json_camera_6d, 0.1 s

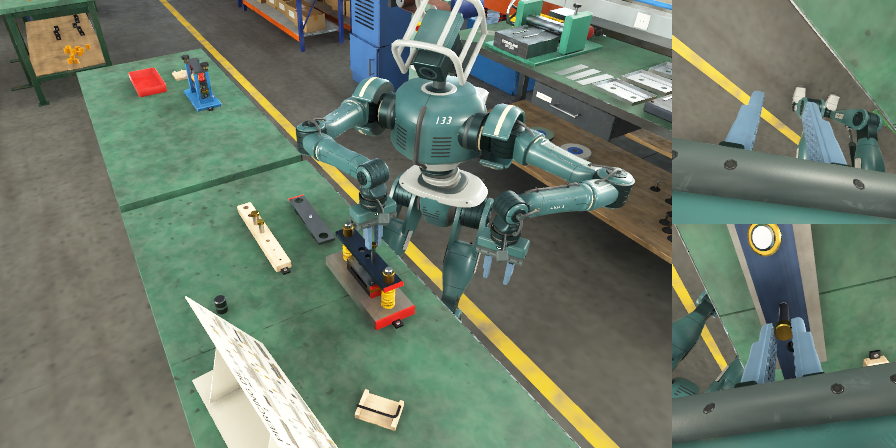R 97 49 1378, 4 80 60, -89 30 -34, 17. L 401 129 1320, 4 79 61, -85 -29 43, 40. Base. Camera 1067, -4 -79 -61
{"right": {"position": [0.097, 0.049, 1.378], "rotation": [0.455, 0.517, -0.725, -0.889, 0.305, -0.341], "gripper": 0.017}, "left": {"position": [0.401, 0.129, 1.320], "rotation": [-0.521, 0.533, -0.667, -0.853, -0.292, 0.433], "gripper": 0.040}, "base": [0.000, 0.000, 0.000]}

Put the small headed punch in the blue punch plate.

{"right": {"position": [0.097, 0.055, 1.383], "rotation": [0.455, 0.517, -0.725, -0.889, 0.304, -0.341], "gripper": 0.000}, "left": {"position": [0.401, 0.129, 1.320], "rotation": [-0.521, 0.532, -0.667, -0.853, -0.292, 0.433], "gripper": 0.040}, "base": [0.000, 0.000, 0.000]}
